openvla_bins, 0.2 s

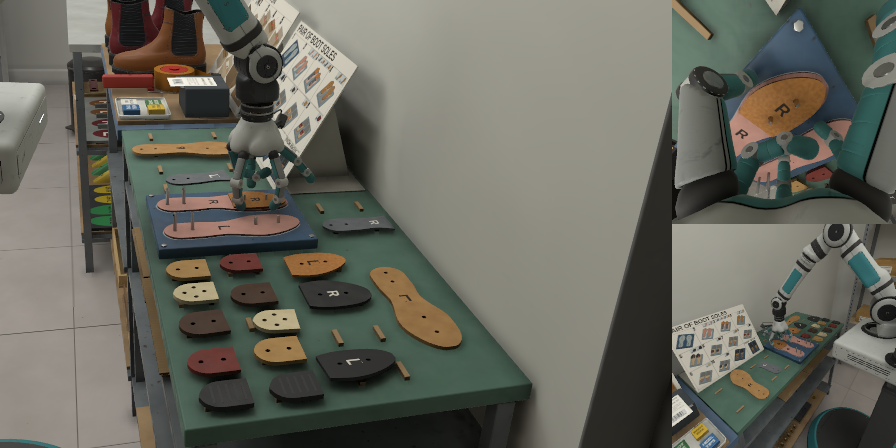R -152 -57 1511, -6 91 42, 21 42 -88, 91, tips 0 -59 146, 112 -36 129, 29 43 147, -30 41 147, 20 7 94. Base. Camera 641, 8 -90 -42

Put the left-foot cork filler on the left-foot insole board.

128 128 128 128 128 128 128 128 131 128 128 128 128 128 127 128 128 128 128 128 128 128 128 128 128
